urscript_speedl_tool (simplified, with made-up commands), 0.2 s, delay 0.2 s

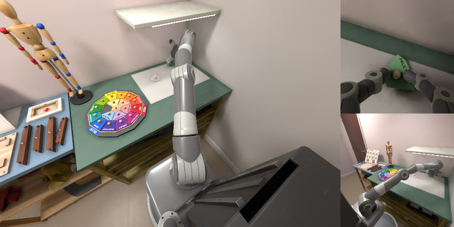R 6 512 973, -41 81 42, 68 -4 73, 23, tips 0 -25 176, 30 123 158, 0 21 178, -30 124 157. Base. Camera 555, 0 79 61, 100 0 0

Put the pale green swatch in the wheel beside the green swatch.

speedl(in_tool([-0.005, -0.002, 0.010, 0.00, 0.00, 0.00]), a=5)
rq_move(238)
set_thumb([0.000, 0.011, 0.000])
set_index([0.000, 0.000, 0.000])
set_middle([0.000, -0.015, 0.000])
set_ring([0.000, 0.000, 0.000])
set_base([0.000, 0.000, 0.00])
